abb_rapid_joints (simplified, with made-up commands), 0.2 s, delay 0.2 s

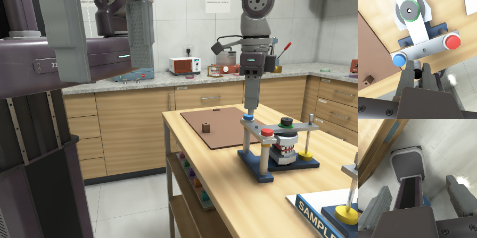R joints -8 8 4 137 0 31 8, 316 -152 1165, 0 0 -100, 0 -100 0, 94. L joints 7 19 42 97 -1 21 -6, 401 230 1030, 0 1 -100, 1 -100 -1, 15. Torso joints 874. Base. Camera 489 -351 1187, -42 85 -33, 90 44 -3
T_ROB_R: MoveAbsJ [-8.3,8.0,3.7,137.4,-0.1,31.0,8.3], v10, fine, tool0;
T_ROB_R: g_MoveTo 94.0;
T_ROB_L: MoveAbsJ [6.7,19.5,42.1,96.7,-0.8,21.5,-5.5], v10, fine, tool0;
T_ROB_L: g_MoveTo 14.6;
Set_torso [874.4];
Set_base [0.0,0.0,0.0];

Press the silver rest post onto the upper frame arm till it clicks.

T_ROB_R: MoveAbsJ [-8.2,7.8,3.7,137.6,0.0,31.0,8.2], v10, fine, tool0;
T_ROB_L: MoveAbsJ [5.1,22.8,41.3,93.2,0.3,22.2,-4.9], v80, fine, tool0;
T_ROB_L: g_MoveTo 0.2;
